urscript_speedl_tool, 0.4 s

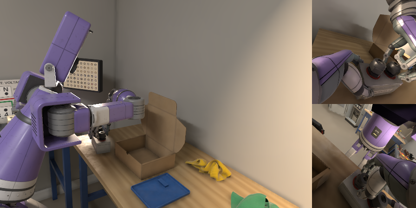R -261 532 1134, 0 100 0, -68 0 -73, 50, tips 12 15 124, 25 79 125, 6 79 125, -10 41 61. L -301 581 1212, 37 54 -75, -90 1 -44, 70, tips 15 -5 124, 23 -90 126, 7 -90 125, -10 -43 55. Base. Camera 626, 2 29 96, 100 -6 0

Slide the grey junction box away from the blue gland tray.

speedl(in_tool([0.000, 0.000, -0.030, 0.00, 0.00, 0.00]), a=5) # right
rq_move(133) # right
set_thumb([0.002, 0.002, 0.000]) # right
set_index([0.000, -0.004, 0.000]) # right
set_middle([0.000, -0.003, 0.000]) # right
set_ring([0.000, -0.001, 0.005]) # right
speedl(in_tool([0.000, 0.000, 0.000, 0.00, 0.00, 0.00]), a=5) # left
rq_move(107) # left
set_thumb([0.000, 0.000, 0.000]) # left
set_index([0.000, 0.000, 0.000]) # left
set_middle([0.000, 0.000, 0.000]) # left
set_ring([0.000, 0.000, 0.000]) # left
set_base([0.000, 0.000, 0.000])
